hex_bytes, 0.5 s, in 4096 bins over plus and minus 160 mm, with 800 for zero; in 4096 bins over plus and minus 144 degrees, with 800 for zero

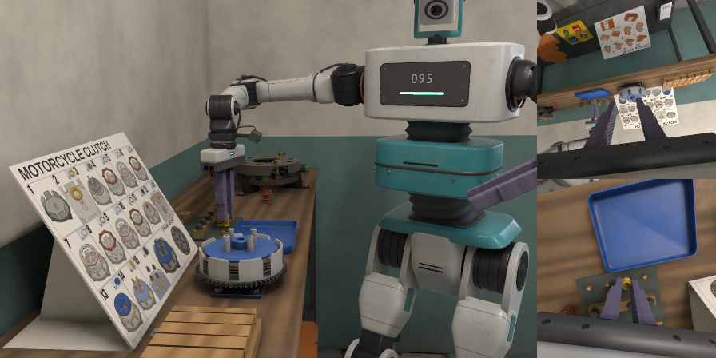R -112 330 1194, 0 100 0, -46 0 -89, 17. L 330 198 784, -83 50 26, -30 0 -95, 40. Base. Camera 1196, 0 20 98, 100 2 0

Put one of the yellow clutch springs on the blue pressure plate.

AB2B514F08038067EFFF3800800800800800800AF7800800800
